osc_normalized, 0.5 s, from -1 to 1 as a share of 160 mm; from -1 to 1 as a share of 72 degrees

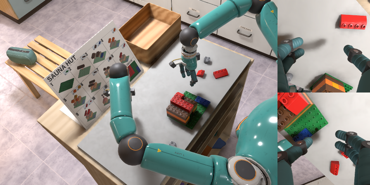R 465 -86 973, -4 3 -100, 85 -53 -5, 42, tips 0 -30 145, 12 29 147, -12 29 147. L 594 180 959, 0 1 -100, 58 -82 -1, 75, tips 0 47 146, 12 -46 146, -12 -45 146. Base. Camera 46 583 1951, 45 -40 -80, -77 -63 -13

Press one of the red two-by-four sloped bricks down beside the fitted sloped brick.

[0.032, -0.602, -0.243, 0.025, 0.025, -0.525, 0.31, 0.000, -0.008, -0.002, 0.000, 0.000, 0.000, 0.000, 0.000, 0.000, 0.000, 0.000, 0.000, 0.000, 0.000, 0.000, -0.20, 0.000, 0.000, 0.000, 0.000, 0.000, 0.000, 0.000, 0.000, 0.000, 0.000, 0.000, 0.000]
